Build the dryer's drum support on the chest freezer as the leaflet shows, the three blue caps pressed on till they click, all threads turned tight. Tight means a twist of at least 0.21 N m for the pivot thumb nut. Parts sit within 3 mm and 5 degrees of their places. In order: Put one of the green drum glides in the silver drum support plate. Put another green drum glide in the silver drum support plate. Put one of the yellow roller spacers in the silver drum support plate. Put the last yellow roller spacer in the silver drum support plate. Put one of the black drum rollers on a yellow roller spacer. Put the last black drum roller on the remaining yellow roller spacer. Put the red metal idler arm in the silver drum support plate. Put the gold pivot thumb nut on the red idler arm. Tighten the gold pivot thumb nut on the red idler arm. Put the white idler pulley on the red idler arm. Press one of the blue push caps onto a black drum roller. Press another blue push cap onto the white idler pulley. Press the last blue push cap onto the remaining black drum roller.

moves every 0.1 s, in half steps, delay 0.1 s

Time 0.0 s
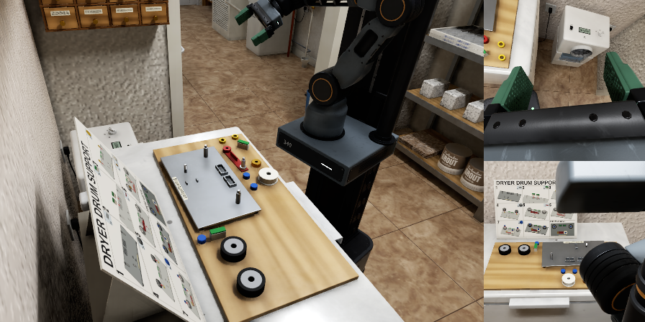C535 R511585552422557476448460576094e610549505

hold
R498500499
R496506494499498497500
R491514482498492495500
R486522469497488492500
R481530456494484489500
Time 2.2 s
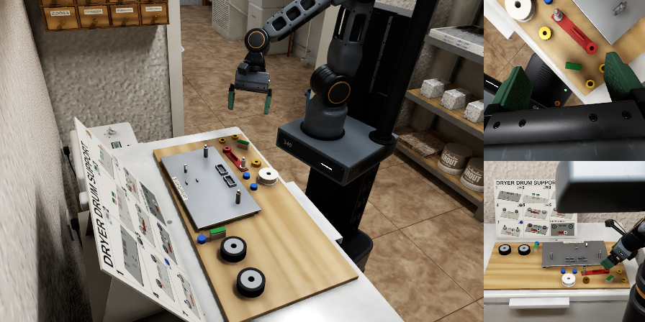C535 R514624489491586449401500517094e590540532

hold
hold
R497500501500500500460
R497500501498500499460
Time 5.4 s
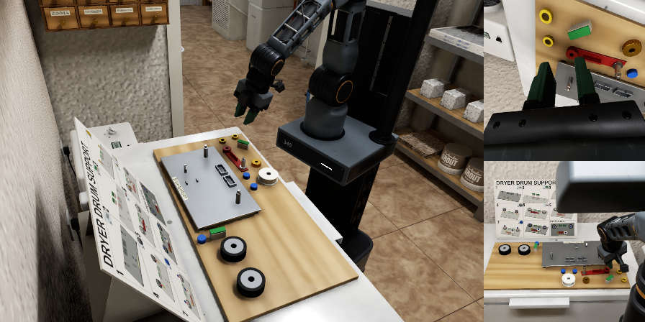C535 R511632493472595512576530442028e582540530

R498510504535426501500
R496512503536430499500
R497512501536434499500
R497510501534438498500
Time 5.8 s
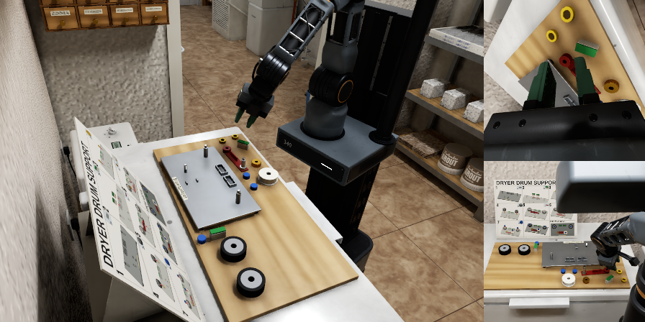C535 R510635494463590521592539499028e581540529

R499510502532442497500
R499512502530446497500
R498510499529450498500
R497510501528454498500
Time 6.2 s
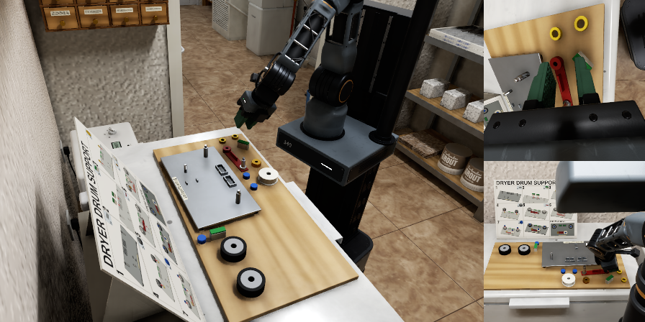C535 R510637494454586524583531546028e579540527

R499510502527456495500
R499510502526458497500
R500508500526460497500
R498510499524464496500
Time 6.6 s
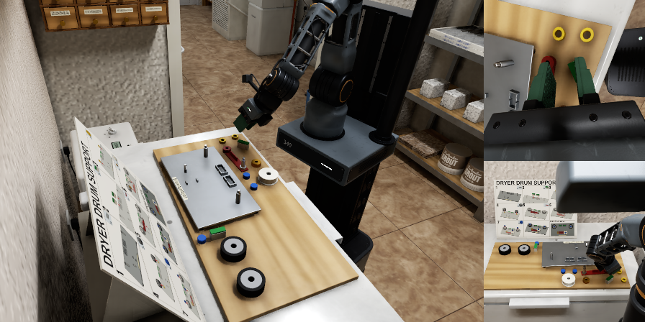C535 R510639494448582525564517575028e578540526

R498510499520470496500
R500508500517474497500
R500506500514478498500
R500504500509488500500
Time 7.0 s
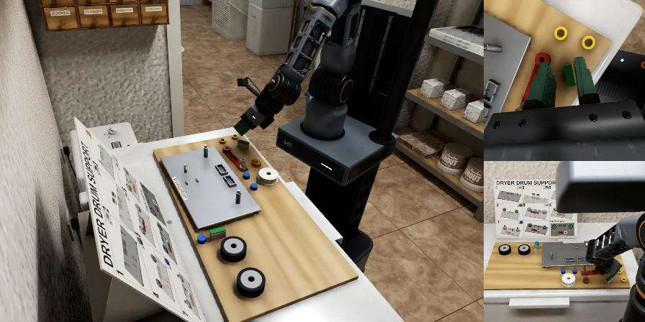C535 R509641494445579526545503589028e577540524

R499500502503496499500
hold
R500500500
R500502500
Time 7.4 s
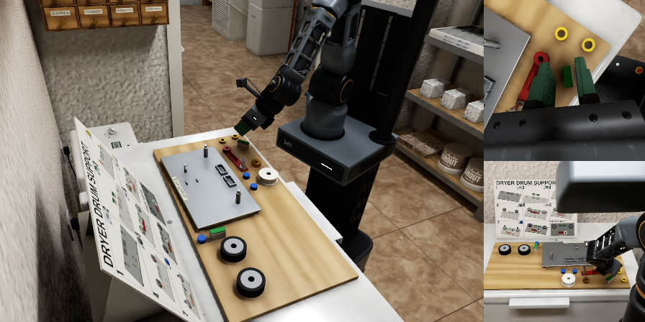C535 R509641494444579526542500591028e577541524

R497514501
R496528503499502502500
R497538501
R500542500
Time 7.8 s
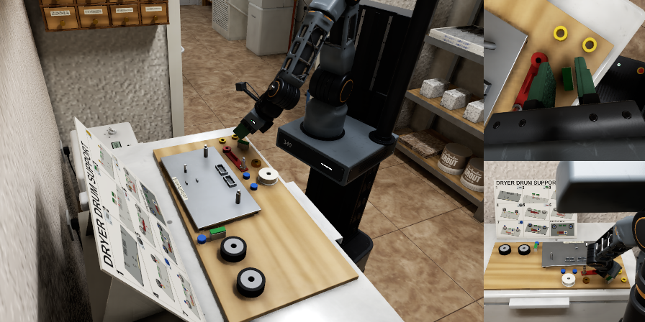C535 R509645495444579526543501590028e575541521

R500536500
R500526500
R500512500
hold
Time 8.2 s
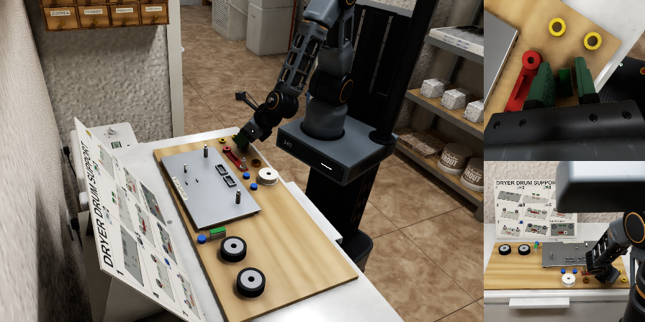C535 R509652494444579526543501590028e569543516

hold
R500500500499500502479
hold
R500500500500500500500
hold
